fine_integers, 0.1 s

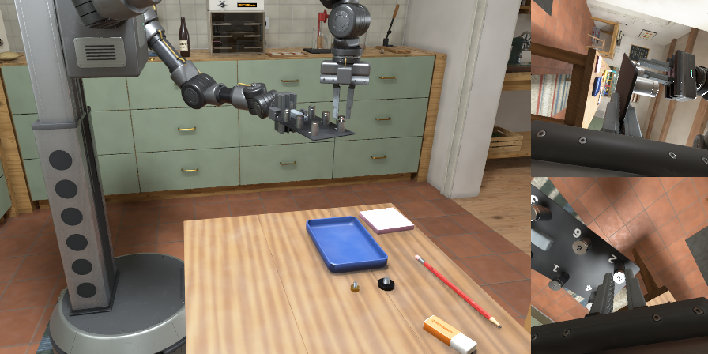R 614 -376 152, 0 1 -100, 92 -39 0, 18. L 547 -268 107, 26 -96 -1, 0 -1 100, 3. Camera 248 -1312 396, 17 91 -38, 98 -19 0
61383,-37645,15150,-26164,-17231,-104,1759,54705,-26816,10701,15729,2086,2121,288

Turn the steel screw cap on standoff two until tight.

61324,-37631,15204,-29650,-10043,-76,23,54707,-26832,10880,15585,2087,2147,20
